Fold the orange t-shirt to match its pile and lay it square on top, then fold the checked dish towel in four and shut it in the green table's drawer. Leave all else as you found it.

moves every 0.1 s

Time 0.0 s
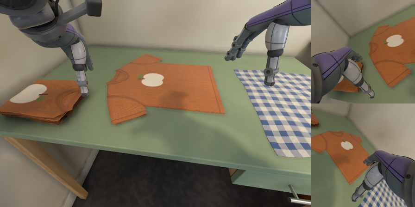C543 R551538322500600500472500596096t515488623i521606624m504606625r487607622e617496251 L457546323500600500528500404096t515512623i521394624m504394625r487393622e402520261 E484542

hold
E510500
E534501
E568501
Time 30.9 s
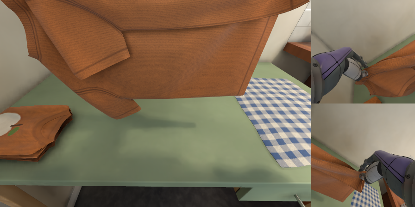C539 R544495313500594534500466594000t517545622i525558625m504559625r488553622e603504268 L454494313500594534501534406001t518460623i526443626m504444625r487448622e395504263 E500539

Li493520491
hold
hold
hold
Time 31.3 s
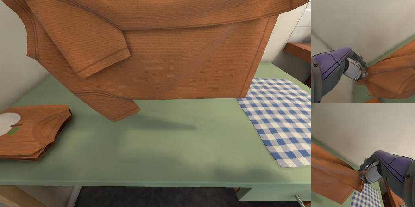C539 R544495313500594534500466594000t517545622i525558625m504559625r488553622e603504268 L454494313500594535500535406001t518460623i526443626m504444625r488449622e395504263 E500539

hold
hold
hold
hold
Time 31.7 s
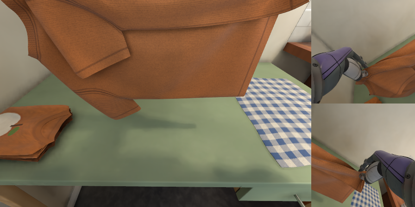C539 R544495313500594534500466594000t517545622i525558625m504559625r488553622e603504268 L454495313500594535501535406001t518460623i526443626m504444625r488449622e395504263 E500539

hold
hold
hold
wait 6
R500500495499500500500 L500500496499500500500
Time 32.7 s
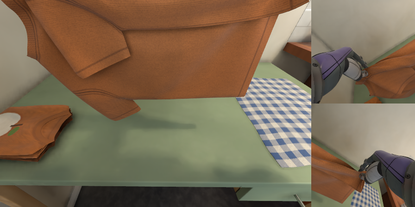C539 R544495313500594534500466594000t517545622i525558625m504559625r488553622e603504268 L454495313500594535501535406001t518460623i526443626m504444625r488449622e395504263 E500539

R500500491498500500500 L500500491497500500500
R500500486497500500500 L500501486496500500500
R500502483495500500500 L500502483495500500500
R500504480494500500500 L499504480494500500500
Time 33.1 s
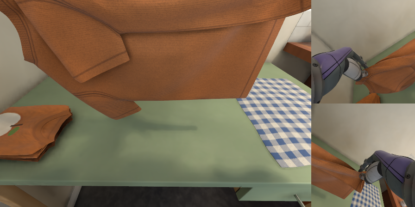C539 R544495307500595530500470595000t517545622i525558625m504559625r488553622e603503267 L454495308500595530501530405001t518460624i526443626m504444625r488449622e395503263 E500539

R500506478493500500500 L499506478493500500500
R500507479493500500500e503494492 L500508479493500500500
R500509479492500500500e506493488 L500509479493500500500
R500512481493500500500e506495489 L500512481493500500500
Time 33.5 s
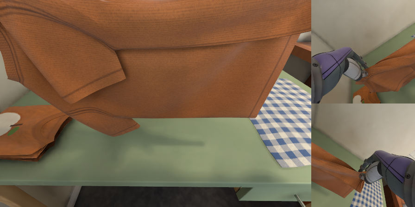C539 R544498298500598520500480598000t517545622i525558625m504559625r488553622e605501264 L454498298500598521501521402001t518460624i526444626m504445625r488449622e394502261 E500539

R500515484493500500500e505500493 L500515484493500500500
R500515493e504504497 L500516494
R500513504e503506500 L500513504
R500510515 L500509514
